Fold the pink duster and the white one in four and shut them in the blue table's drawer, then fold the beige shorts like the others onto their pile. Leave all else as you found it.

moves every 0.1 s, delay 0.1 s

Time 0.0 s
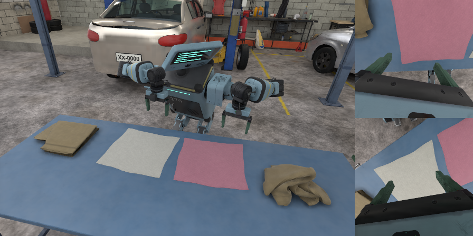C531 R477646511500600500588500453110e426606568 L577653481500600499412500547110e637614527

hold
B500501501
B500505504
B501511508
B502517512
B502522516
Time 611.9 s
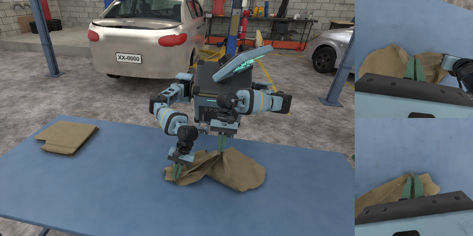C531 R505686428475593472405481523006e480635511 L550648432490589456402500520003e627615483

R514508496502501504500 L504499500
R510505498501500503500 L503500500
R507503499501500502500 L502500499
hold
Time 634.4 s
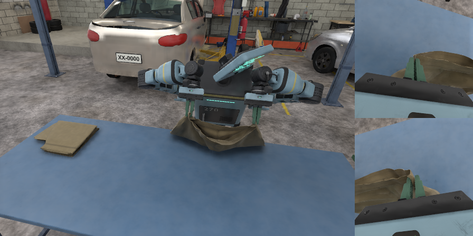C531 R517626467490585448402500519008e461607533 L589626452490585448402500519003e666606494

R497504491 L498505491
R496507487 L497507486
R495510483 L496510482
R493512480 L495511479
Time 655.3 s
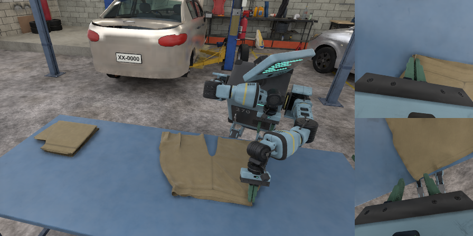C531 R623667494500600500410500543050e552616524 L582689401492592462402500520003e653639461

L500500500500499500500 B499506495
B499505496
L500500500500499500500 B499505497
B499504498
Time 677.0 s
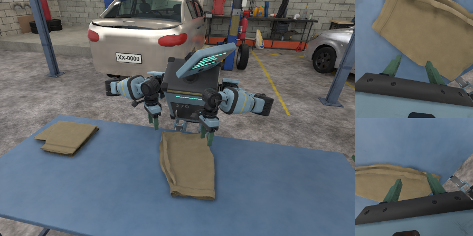C531 R473655490503600499455502589065e414622538 L538654458495599487471511595065e609623492

R503499490501514502500e509492495 L513500511503514497500
R503499490500513502500 L512499510503513497500
R503500492500511501500 L510500509503511497500e508497503
R502499494500509500500 L508500507502509498500e506494503
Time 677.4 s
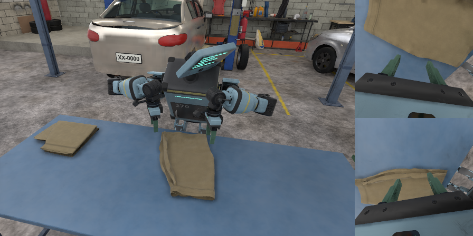C531 R475654485501600500477501597068e419619535 L544654464498600493494507600068e614623494

R502499496501506500500 L505499504501506499500e504496502
R501500497501504501503 L503499502501504499503e502499501
L502500501
hold
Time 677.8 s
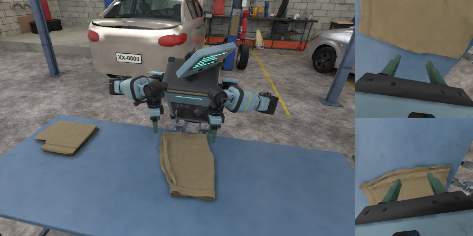C531 R476654484500600501485499599071e420618534 L546654465499600495503505600071e616622494

hold
hold
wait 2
R503501499 L499502501
R506503498500501500503 L498503502500500500503
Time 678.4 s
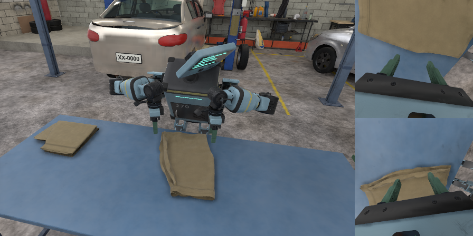C531 R476654484500600500486500599071e421618534 L546654465499600495503505600071e616622494

R510506496500503500500 L497505502500501500500
R513508494500504500503 L495508503501502500503
R518511493500505500500 L493512505501502500500
R521514492500505500504 L493514506501502500504
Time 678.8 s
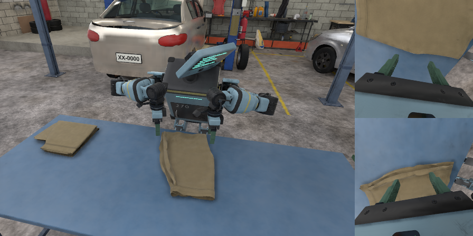C531 R481657482500600501490499600077e425619531 L544657467499600496505504600077e615624493

R521517491499506500500 L493516506501502500500
R520518491499506500504 L493518506501502499504
R518518493500506500500 L494519505501503499500
R516519494500507500504 L494519504501503500504
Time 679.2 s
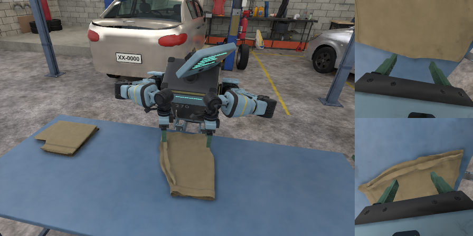C531 R490664479500600500499500600085e431622526 L541664469500600497508503600085e613627492

R514520494500507500500 L495519504501502500500e500506499
R511520496500506500504 L496520503501502500504
R507520497500506500500 L498520502501503500500
R505521498500506500500 L498521502502503500500
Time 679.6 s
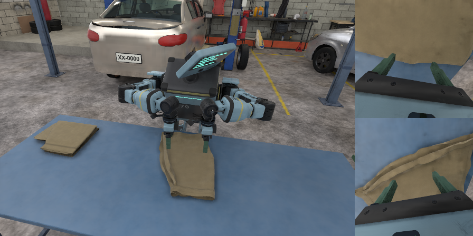C531 R495672477500600500508500600093e434625524 L539672470500600498511502599093e613629492

R503522499 L499521501
R501523500500502500500 L500522500
R500523500 L501523501
R500523500 L500523500
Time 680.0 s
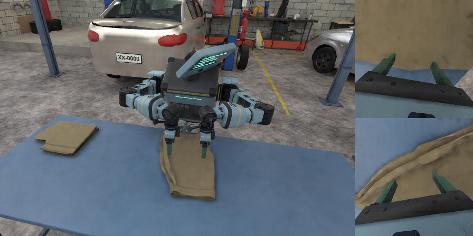C531 R497682477500600501514500599093e435631523 L539682471500600500514500599093e613636491

R499520500 L500521500
R500517500 L500517500
R500511500 L500511500e500502500
R500507500 L500507500
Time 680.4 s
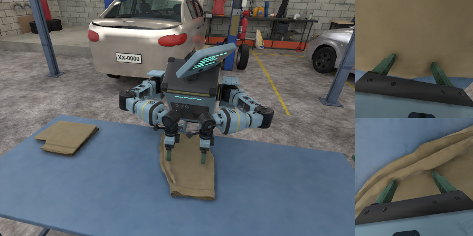C531 R497691477500600501514499599093e435635523 L539691471500600500514500599093e613639491

hold
L500503500
hold
hold
R500503500500500500496 L500502500500500499496
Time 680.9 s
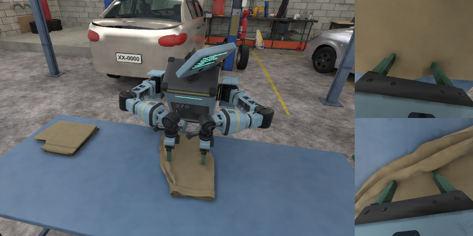C531 R497691477500600500514500599093e435635523 L539691471500600500514500599093e613639491

hold
hold
hold
R500503500501500500495 L500502500501500500496
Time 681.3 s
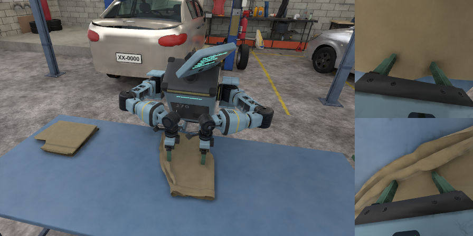C531 R497691476500600499514501599090e434635523 L539691471500600499514501599089e613639491

hold
hold
R500503501500500500496 L500502500501500500495
hold
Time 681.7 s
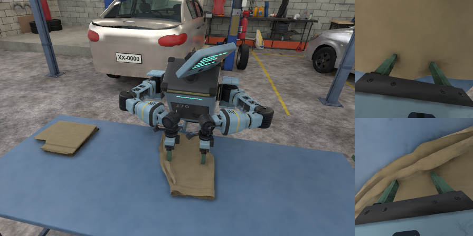C531 R497691476500600500514500599081e435635523 L539691471500600500514500599081e613639491

hold
R500503500501500500496 L500503500500500500496
hold
hold
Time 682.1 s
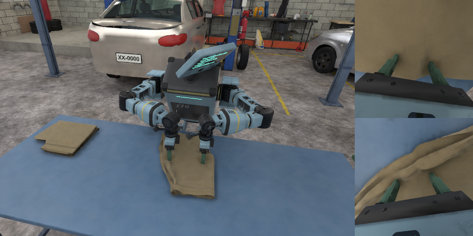C531 R497691476500600500514500599077e434635523 L539691471500600499514501599077e613639491

R500503500501500500495 L500502500501501500495
hold
hold
R500503501500500500496 L500502500500500500497
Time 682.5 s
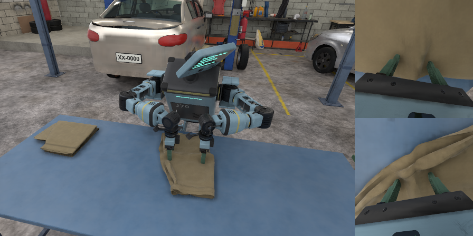C531 R497691476500600500515500599073e435635523 L539691471500600500514500599073e613639491

L500503500500500499497
hold
L500502500501500500500
hold
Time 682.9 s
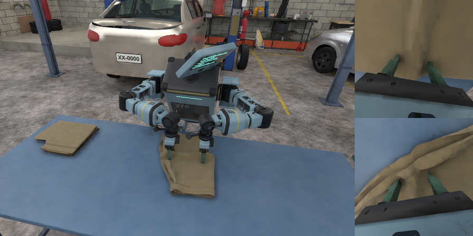C531 R497691477500600499515501599069e434635523 L539691471500600500514500599070e613639491

R500503500501499500496 L500503500501500500495
hold
hold
hold
R500503500500500500495 L500502501500500500496
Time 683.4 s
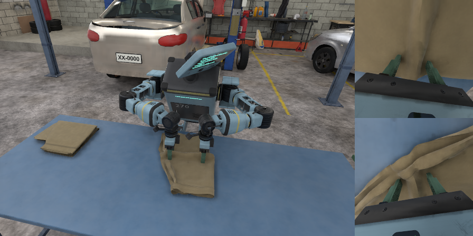C531 R497691476500600500514500599065e435635523 L539691471500600500514500599065e613639491

hold
hold
hold
R499503500501500500496 L501502500501500500495
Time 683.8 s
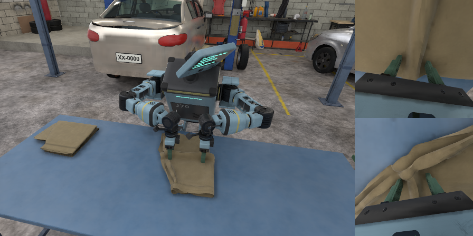C531 R497691476500600499514501599061e434635523 L539691471500600499514501599061e613639491

hold
L500503500
hold
R500503501500500500496 L500502500500500499496
hold
